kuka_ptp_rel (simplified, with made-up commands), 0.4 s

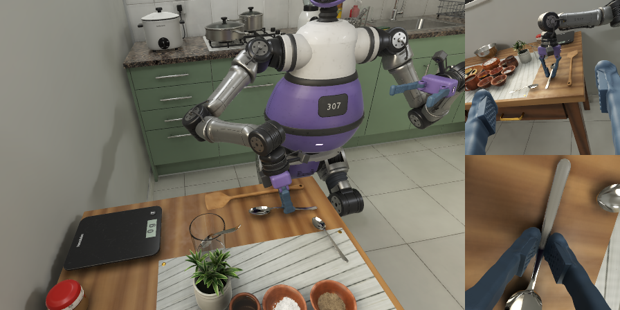R joints 44 48 -39 97 -112 88 -56, 533 -300 779, 19 24 -95, 98 -6 18, 7. L joints 19 28 -7 129 -87 63 -33, 411 93 1002, 24 -97 -7, -97 -24 -5, 100. Torso joints 123. Camera 1068 -516 1321, -83 11 -55, 17 98 -6

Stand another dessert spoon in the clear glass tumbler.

R: PTP_REL {A1 0.27, A2 3.40, A3 9.45, A4 -0.79, A5 8.87, A6 -1.06, A7 0.80}
R: GRIP(0.0)
L: PTP_REL {A1 0.08, A2 0.02, A3 0.02, A4 0.03, A5 0.01, A6 0.02, A7 0.11}
